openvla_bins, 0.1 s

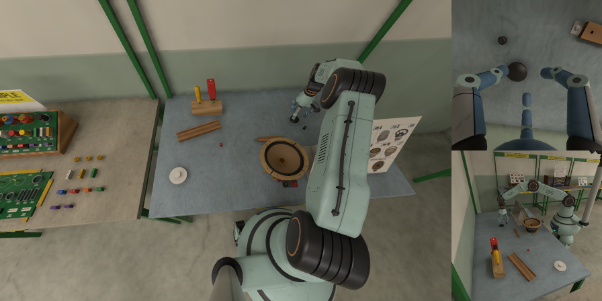R 417 -212 877, 0 50 87, -98 -17 9, 59, tips 0 -43 146, 30 17 145, -30 18 145. Base. Camera 751, 0 -48 -87

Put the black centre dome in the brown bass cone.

134 124 135 128 128 128 130 128 128 128 128 128 128 128 128 128 128 128 128
